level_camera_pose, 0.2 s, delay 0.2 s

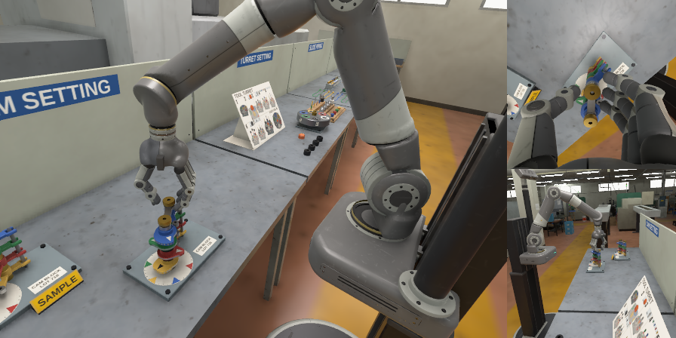R -188 446 592, 0 100 0, 99 0 12, 39, tips 0 -32 176, 30 28 177, 0 30 178, -30 28 178. Base. Camera 1482, 4 50 87, 100 -9 0
R453611398500600500599500512039t500500500i500500500m500500500r500500500 B500500500

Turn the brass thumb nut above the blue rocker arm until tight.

R454602398500600500599500512071t500484500i500517501m500515500r500517501
